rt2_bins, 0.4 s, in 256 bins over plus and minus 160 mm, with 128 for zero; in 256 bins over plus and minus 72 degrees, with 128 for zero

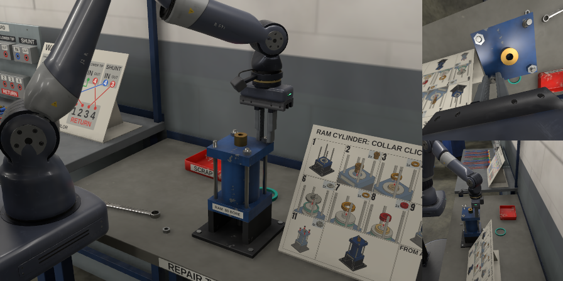R 446 -325 247, -1 0 -100, 0 100 0, 16. Base. Camera -527 -850 665, 77 53 -36, 57 -82 -2

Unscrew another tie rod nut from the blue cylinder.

0 128 128 128 128 128 210 228 128 128 128
